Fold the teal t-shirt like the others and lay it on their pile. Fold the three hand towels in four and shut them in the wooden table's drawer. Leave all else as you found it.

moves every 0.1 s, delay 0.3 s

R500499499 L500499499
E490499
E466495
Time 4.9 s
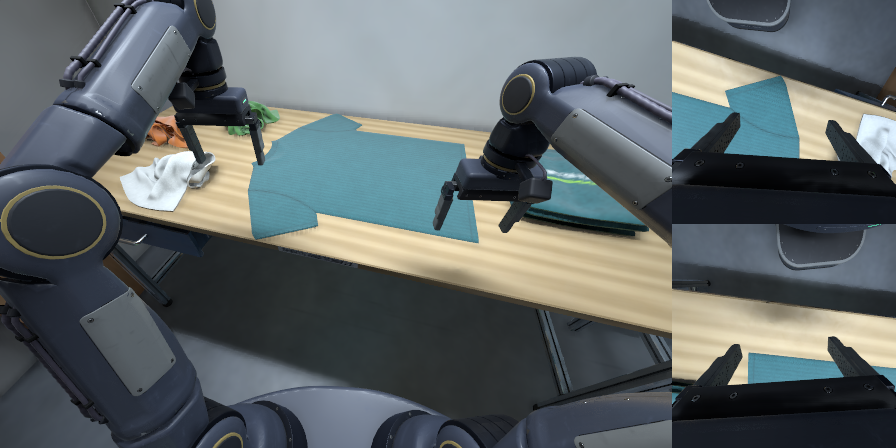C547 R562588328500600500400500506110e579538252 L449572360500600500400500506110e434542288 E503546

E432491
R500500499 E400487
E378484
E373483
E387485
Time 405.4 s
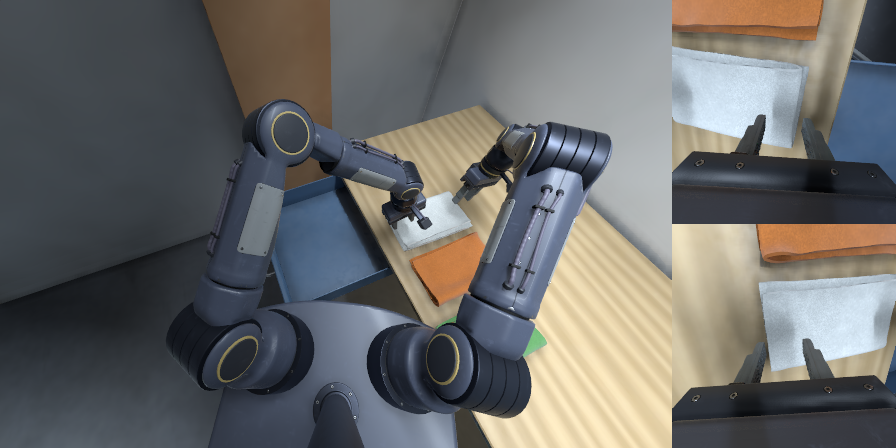C561 R602673368479597491410477464046e582572315 L552673347521597508410522463046e477571327 E506560

R500507498 L499507499
R500512498 L500512499
R499516497 L501515498
R500518497501499500500 L501517498
R500517497 L501516498
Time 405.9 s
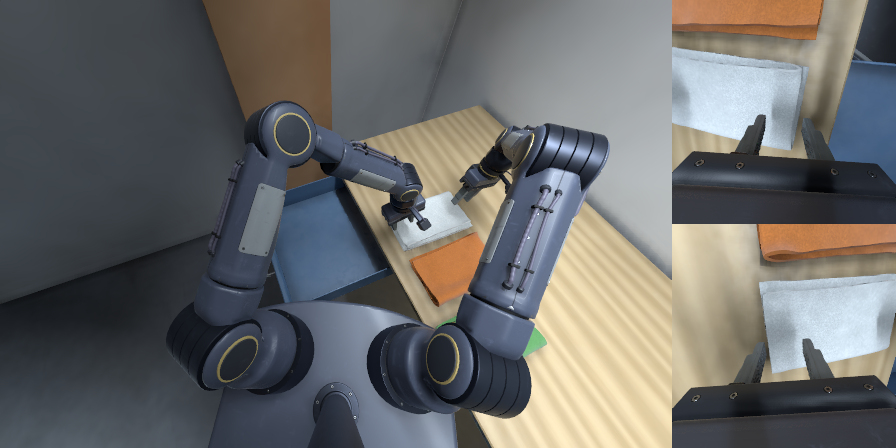C561 R602675367479597491410477464046e583573315 L552675347521597508410522463046e478571328 E506560

R500513498 L500513498
R500509498 L500509499
R499503499 L499504499
R499500499
hold
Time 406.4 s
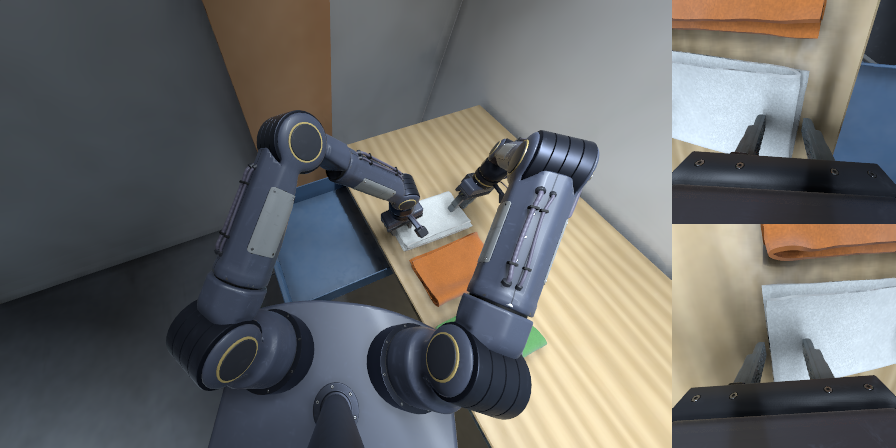C561 R603684367479597492410477463046e584578317 L553683346521598508410522463046e481576329 E506560

hold
R499500499 L499500500
R499501499 L500501500
R498502499 L500502500
R498502499 L500503499
R498503499 L500503499
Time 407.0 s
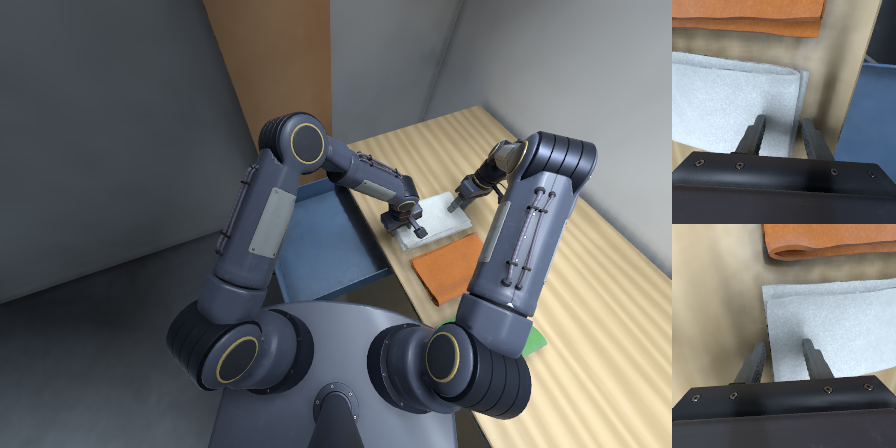C561 R603685366479597492410477463046e584578317 L553685346521597508410522463046e482577329 E506560

R499503498 L500502499
R499502498 L499502499
R498502499 L499503499
R498503499 L500503500
R498503499 L500502500
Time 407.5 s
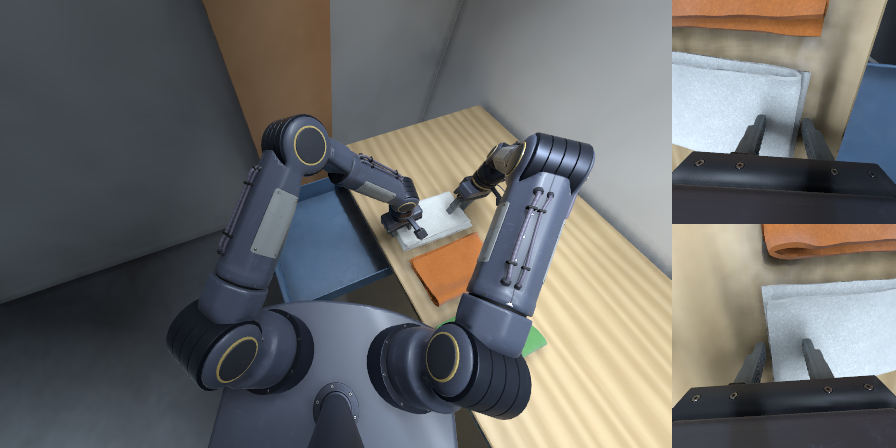C561 R602687366479597492410478463046e585579318 L553687347521597508410522463046e483578329 E506560

L500502499
R498501499 L499502499
R498501499500500500494 L499502499500500500493
hold
L499501500500500500492
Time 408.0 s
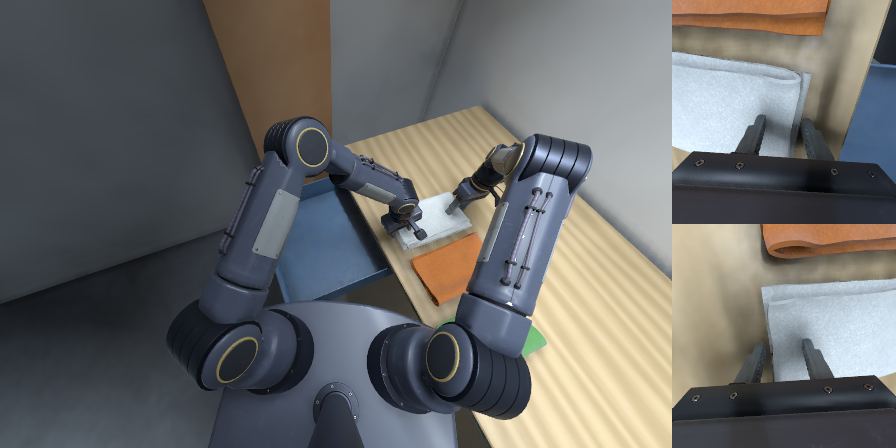C561 R602688366479597492410477463046e585580318 L554688347521597508410522463046e484579329 E506560

L499502500
R500501499500500499497
L498502499
R500502499
L498503499
